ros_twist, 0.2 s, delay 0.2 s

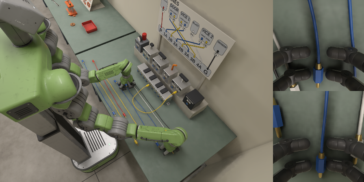R 451 -508 -3, 1 0 -100, 100 0 1, 21, tips 18 -18 130, 18 19 130, -18 18 130, -18 -18 130. L 453 32 -3, 0 0 -100, -98 20 0, 21, tips 19 18 130, 18 -19 130, -18 -18 130, -18 18 130. Base. Camera 132 -598 1049, 29 45 -84, 85 -52 2

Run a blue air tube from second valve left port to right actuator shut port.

right_twist: {linear: {x: 0.000, y: 0.000, z: 0.000}, angular: {x: 0.00, y: 0.00, z: 0.00}}
right_gripper: {position: 0.012}
right_thumb: {thumb_x: 0.000, thumb_y: 0.010, thumb_z: 0.000}
right_index: {index_x: 0.000, index_y: -0.015, index_z: 0.000}
right_middle: {middle_x: 0.000, middle_y: -0.010, middle_z: 0.000}
right_ring: {ring_x: 0.000, ring_y: 0.015, ring_z: 0.000}
left_twist: {linear: {x: 0.000, y: 0.000, z: 0.000}, angular: {x: 0.00, y: 0.00, z: 0.00}}
left_gripper: {position: 0.012}
left_thumb: {thumb_x: -0.003, thumb_y: -0.015, thumb_z: -0.001}
left_index: {index_x: 0.000, index_y: 0.010, index_z: 0.000}
left_middle: {middle_x: 0.000, middle_y: 0.015, middle_z: 0.000}
left_ring: {ring_x: 0.000, ring_y: -0.015, ring_z: 0.000}
cmd_vel: {linear: {x: 0.000, y: 0.000}, angular: {z: 0.00}}
